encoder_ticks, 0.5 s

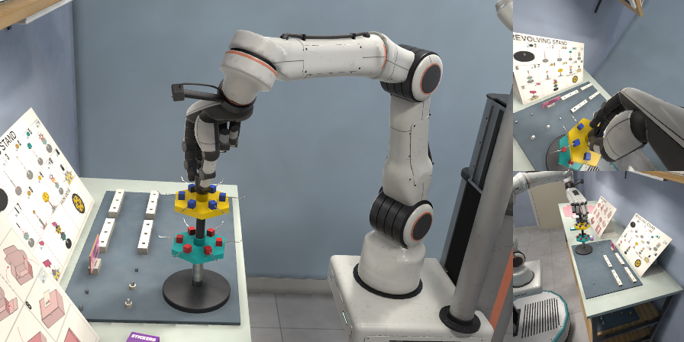R joints -33 6 83 -80 124 59, 534 144 283, 3 -1 -100, 30 -95 2, 20, tips 23 47 177, 34 85 178, 9 90 178, -14 61 79, -31 59 72. Torso joints 334. Base. Camera 543 1111 721, -11 -91 -40, -99 8 9
1670,2115,2988,1133,3457,2720,20,23,47,177,34,85,178,9,90,178,-14,61,79,-31,59,72,334,0,0,2048

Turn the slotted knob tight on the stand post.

1676,2168,2925,1063,3586,2707,5,22,59,174,32,78,176,9,82,175,-14,61,79,-30,59,73,334,0,0,2048
